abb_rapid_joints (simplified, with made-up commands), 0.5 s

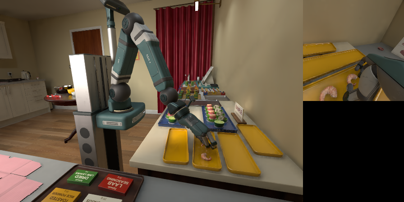R joints 25 18 136 -18 40, 509 -177 12, 37 25 -89, 56 -83 0, 29, tips 16 17 107, 16 77 108, 6 44 74. Torso joints 519. Base. Camera 465 -730 314, -29 93 -23, 96 29 -4
MoveAbsJ [25.5,18.1,135.9,-18.4,39.7], v10, fine, tool0;
g_MoveTo 28.6;
Set_thumb [16.0,16.7,106.7];
Set_index [16.2,77.0,107.7];
Set_middle [6.3,43.7,74.1];
Set_torso [519.4];
Set_base [0.0,0.0,0.0];

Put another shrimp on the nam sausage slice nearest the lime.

MoveAbsJ [25.5,20.5,135.9,-20.9,40.1], v30, fine, tool0;
g_MoveTo 24.4;
Set_thumb [16.5,21.8,106.6];
Set_index [16.4,71.9,107.5];
Set_middle [6.3,43.9,73.4];
